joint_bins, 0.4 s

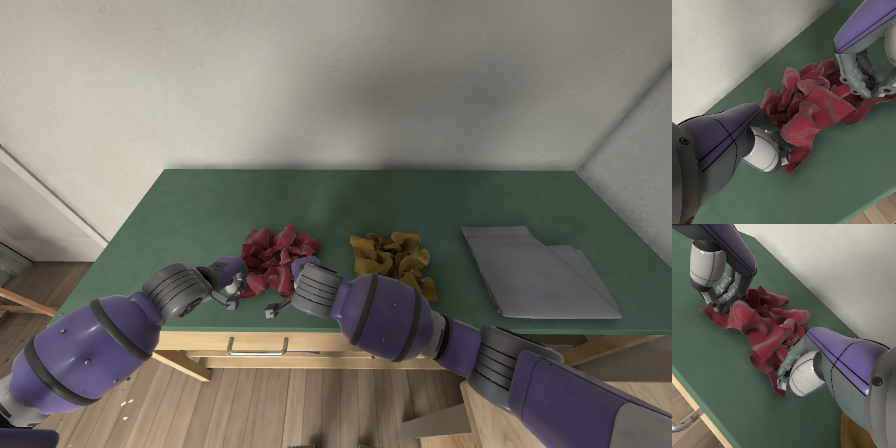R joints 39 13 -69 100 2 -76 56, 379 74 145, 0 0 -100, 96 29 0, 0, tips 16 44 121, 21 56 124, 4 57 124, -12 58 122. L joints 11 49 -31 115 18 -57 42, 383 232 145, 0 0 -100, -100 8 0, 0, tips 16 -47 120, 20 -56 123, 4 -57 124, -12 -57 122. Torso joints 528. Base. Head 0 49. Camera 96 0 713, 66 0 -75, 0 -100 0

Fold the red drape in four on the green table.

128 128 128 128 128 128 128 29 126 110 135 129 138 132 128 132 130 128 131 128 128 128 128 128 128 128 128 30 126 148 136 129 118 132 128 124 130 128 126 128 128 128 128 128 128 128
